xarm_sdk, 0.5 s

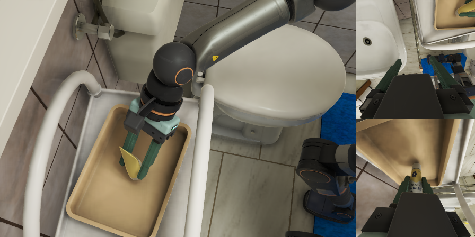R 585 138 825, 20 54 -82, -93 36 1, 33. L 439 372 1015, 0 0 -100, 0 -100 0, 80. Camera 445 314 1511, 12 -39 -91, -96 -28 0
right.set_servo_cartesian([584.8, 137.9, 825.0, 179.4, 35.1, -111.4])
right.set_gripper_position(346)
left.set_servo_cartesian([439.1, 372.1, 1015.2, 180.0, 0.0, 0.0])
left.set_gripper_position(850)

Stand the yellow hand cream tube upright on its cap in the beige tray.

right.set_servo_cartesian([585.0, 138.7, 820.3, 179.5, 35.2, -111.4])
right.set_gripper_position(308)
left.set_servo_cartesian([439.0, 372.1, 1015.2, 180.0, 0.0, 0.0])
